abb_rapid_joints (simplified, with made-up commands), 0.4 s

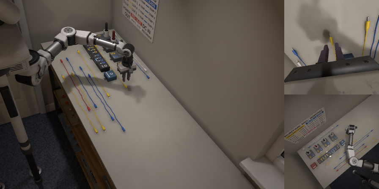R joints -42 95 94 89 -95 -86 44, 802 -22 924, 0 0 -100, -100 2 0, 21. Torso joints 661. Base. Camera 110 -1125 2047, 44 57 -69, 85 -52 10
MoveAbsJ [-42.5,94.7,93.9,89.5,-94.8,-85.8,44.4], v10, fine, tool0;
g_MoveTo 21.3;
Set_torso [660.8];
Set_base [0.0,0.0,0.0];

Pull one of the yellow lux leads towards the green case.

MoveAbsJ [-41.9,94.5,94.3,89.0,-94.0,-85.6,44.9], v20, fine, tool0;
g_MoveTo 21.7;
